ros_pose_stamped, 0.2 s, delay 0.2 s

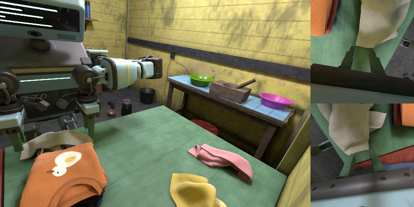R 370 -122 836, 0 0 -100, 99 -14 0, 37. L 400 86 840, 0 0 -100, -100 1 0, 36. Base. Camera 926 -74 1203, -66 63 -41, 64 75 12
right_pose: {position: {x: 0.3696, y: -0.1220, z: 0.8364}, orientation: {x: 0.756, y: 0.654, z: -0.003, w: 0.000}}
right_gripper: {position: 0.0368}
left_pose: {position: {x: 0.3998, y: 0.0857, z: 0.8404}, orientation: {x: -0.705, y: 0.709, z: 0.000, w: 0.002}}
left_gripper: {position: 0.0365}
base: {forward: 0.0000, left: 0.0000, turn_left: 0.000}

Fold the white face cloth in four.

right_pose: {position: {x: 0.3664, y: -0.1184, z: 0.8145}, orientation: {x: 0.756, y: 0.655, z: -0.002, w: 0.000}}
left_pose: {position: {x: 0.3956, y: 0.0817, z: 0.8163}, orientation: {x: -0.704, y: 0.710, z: -0.001, w: 0.001}}
base: {forward: -0.0001, left: 0.0001, turn_left: 0.000}
